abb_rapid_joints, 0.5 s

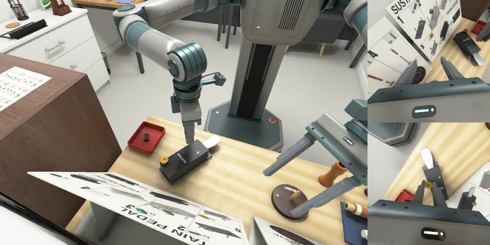R joints 84 40 -83 93 -94 94 -60, 653 -243 104, -1 0 -100, 93 38 -1, 24. L joints 71 17 -51 74 -112 75 -11, 812 1 183, 36 -54 -77, -83 -56 1, 80. Torso joints 600. Base. Camera 1035 -145 590, -65 -19 -73, -25 97 -3
T_ROB_R: MoveAbsJ [84.3,39.9,-82.5,92.7,-94.0,93.9,-60.0], vmax, fine, tool0;
T_ROB_R: g_MoveTo 23.5;
T_ROB_L: MoveAbsJ [70.8,16.6,-50.6,74.0,-111.6,75.3,-11.1], vmax, fine, tool0;
T_ROB_L: g_MoveTo 80.1;
Set_torso [600.5];
Set_base [0.0,0.0,0.0];

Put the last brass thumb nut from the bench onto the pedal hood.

T_ROB_R: MoveAbsJ [84.6,34.2,-84.9,86.2,-94.4,91.4,-98.1], vmax, fine, tool0;
T_ROB_R: g_MoveTo 0.0;
T_ROB_L: MoveAbsJ [71.1,16.6,-50.5,74.1,-111.5,75.6,-10.9], vmax, fine, tool0;
Set_torso [597.0];
